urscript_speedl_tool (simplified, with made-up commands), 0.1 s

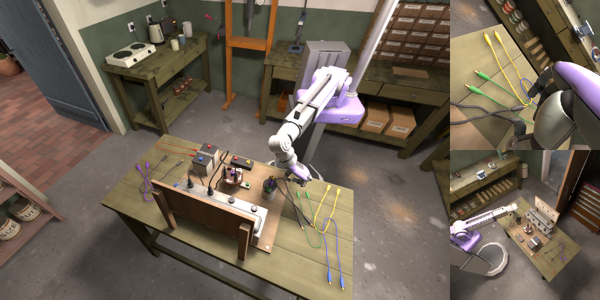R 288 761 521, -9 98 -15, 97 5 -22, 20, tips 16 20 105, 17 75 106, 7 36 86, -8 31 78, -18 32 71. Base. Camera 1762, -2 72 69, 100 2 0

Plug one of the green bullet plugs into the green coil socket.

speedl(in_tool([0.000, 0.000, 0.000, 0.00, 0.00, 0.00]), a=5)
rq_move(199)
set_thumb([0.000, 0.000, 0.000])
set_index([0.000, 0.000, 0.000])
set_middle([0.000, 0.000, 0.000])
set_ring([0.000, 0.000, 0.000])
set_little([0.000, 0.000, 0.000])
set_base([0.071, 0.094, 0.00])
